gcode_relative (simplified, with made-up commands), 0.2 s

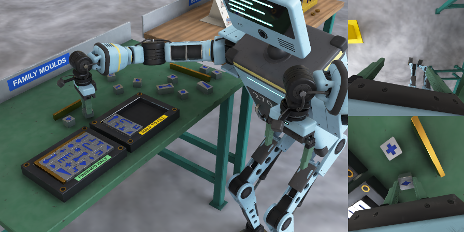R 628 -514 43, 0 0 -100, -11 -99 0, 35. L 444 315 275, 0 0 -100, 0 -100 0, 110. Base. Camera 1199 830 997, -49 -66 -57, -80 60 0

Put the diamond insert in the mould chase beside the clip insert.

T1 G91 G1 X-3.2 Y7.1 Z27.9 A0.0 B0.2 C1.5 S0.0
